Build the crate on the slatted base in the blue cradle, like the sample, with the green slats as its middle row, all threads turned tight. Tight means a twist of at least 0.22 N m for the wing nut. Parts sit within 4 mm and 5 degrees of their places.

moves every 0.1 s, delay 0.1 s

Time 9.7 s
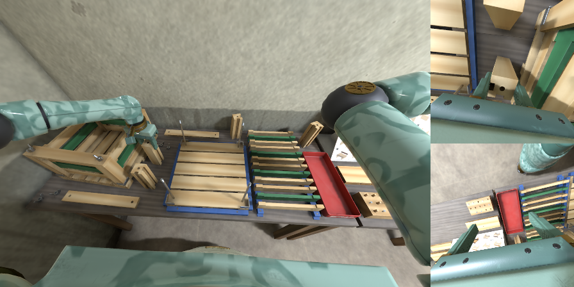C551 R633574290501600499400501505110e565542306 L427631350499600499402500519044e391546295

L500482499
L500469500e496481498
L500458499
L500451499
L501449498
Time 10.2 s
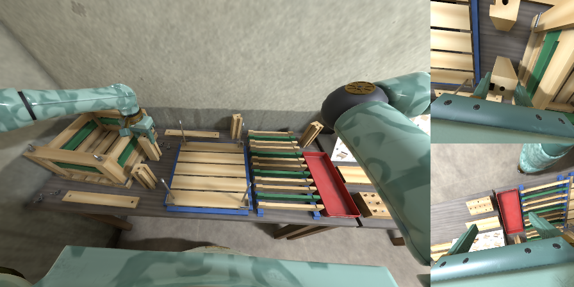C551 R633575290501600499400501505110e565542306 L426615350499600499402500519044e388536293

L502452496
L505457491
L512464480500499500500
L519470469500498500500
L523475463499497500500
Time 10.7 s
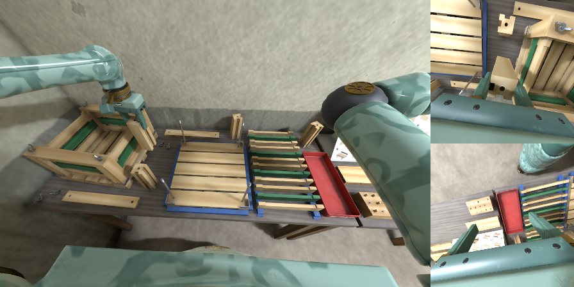C551 R633575290501600499400501505110e565542306 L430592344499600500402499518044e385525288

L524477461499496500500
L525477460499497500500
L525477460499497500500
L525477460500497500500
L525477459500497500500e505477495
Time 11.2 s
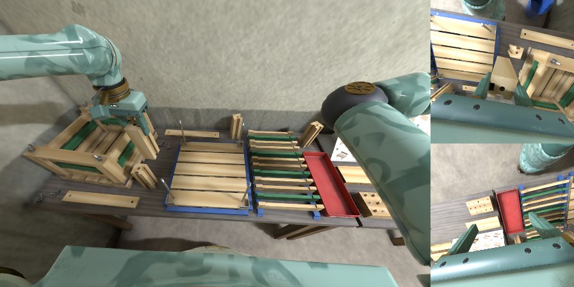C551 R633574290501600499400501505110e565542306 L444580323499600500401499512044e384516284

L526482458499496500500e508476497
L525488459499496500500
L521496466
L515503476499498499500
L510505485
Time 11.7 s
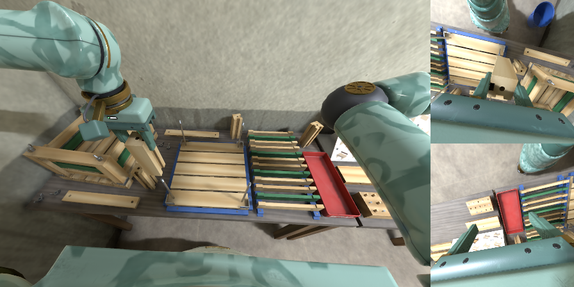C551 R633574290501600499400501505110e565542306 L456573303499600500400499506044e388507284

L505504493
L502502497
hold
L500500499
hold
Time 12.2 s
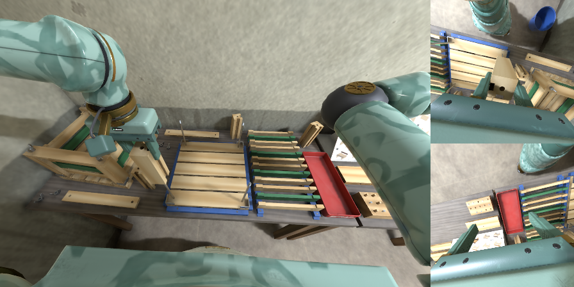C551 R633574290501600499400501505110e565542306 L458575300500600499400500505044e389507285

hold
hold
L500504499
L499509499
L499512500
L500511500
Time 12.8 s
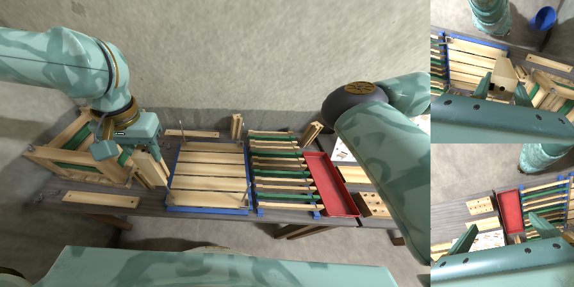C551 R633574290501600499400501505110e565542306 L458579300500600499400500505044e388509286

L500506499
L500501499
hold
hold
hold
L500507500
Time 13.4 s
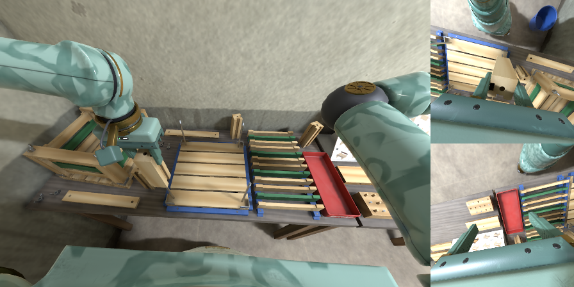C551 R633574290501600499400501505110e565542306 L458581300500600499400500505044e388510286

L500516500
L500525500
L500530500
L499531499
L499531499
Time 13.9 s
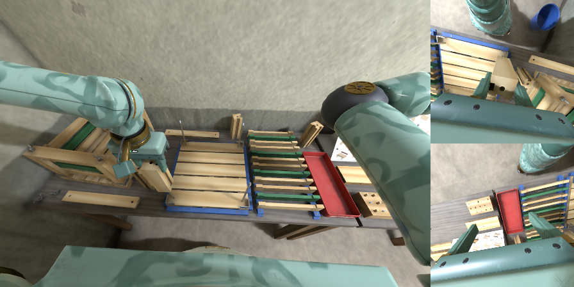C551 R633574290501600499400501505110e565542306 L457595300500600499400500505044e389518291

L500531499
L500532500
L500531500
L500531499
L500528499
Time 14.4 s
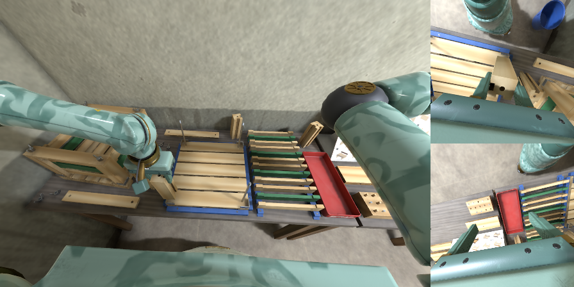C551 R633574290501600499400501505110e565542306 L458612300500600499400500505044e391530295

L499524499
L500517500
L500511500
L500505499
L500501499500500500522
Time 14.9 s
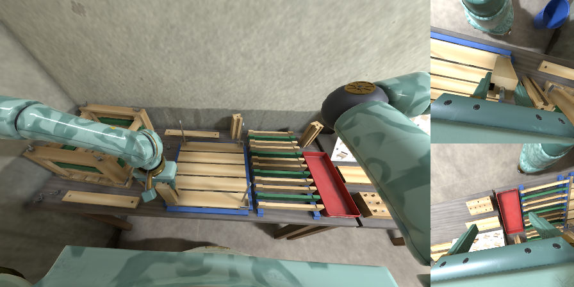C551 R633574290501600499400501505110e565542306 L457621300500600499400500505044e392536296

hold
hold
hold
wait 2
L500492500
L500483500
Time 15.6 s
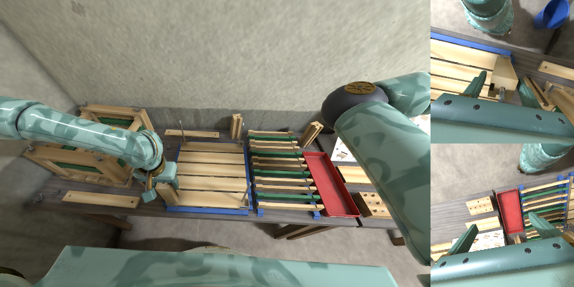C551 R633574290501600499400501505110e565542306 L457620300500600499400500505066e392535296

L499471500
L496462501
L488464506
L480472511500501501500
L470486517500502500500
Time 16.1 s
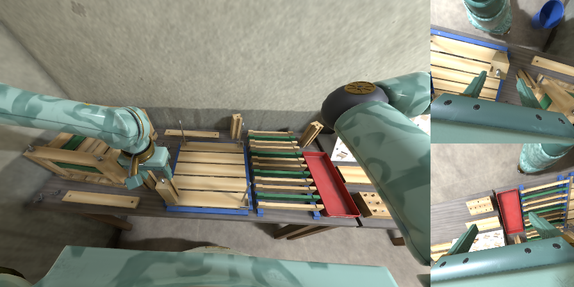C551 R633574290501600499400501505110e565542306 L452603303499600499400500506066e386525289

L463500522500503500500
L462514523
L463524522500502501500
L467528519500503501500
L471527517
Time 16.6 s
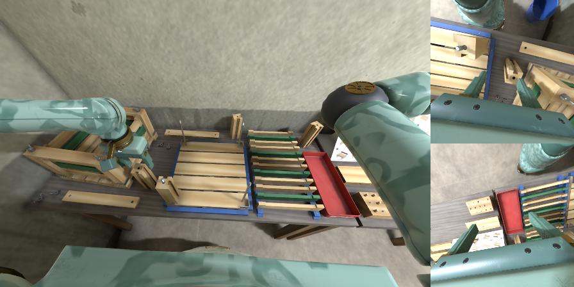C551 R633574290501600499400501505110e565542306 L433611314500600499401500511066e376532279

L479521512501501500500
L488515507
L495508503
hold
hold
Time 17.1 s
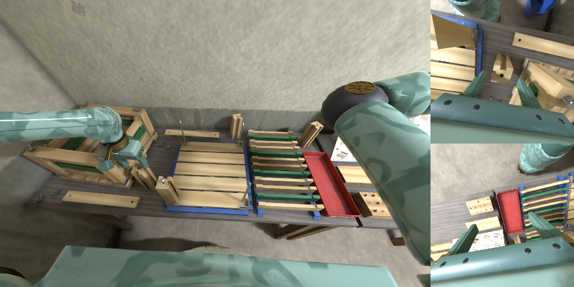C551 R633574290501600499400501505110e565542306 L427618318500600499401500512066e374536277

L501506499
L501514500
L500520500
L500523500
L500520499
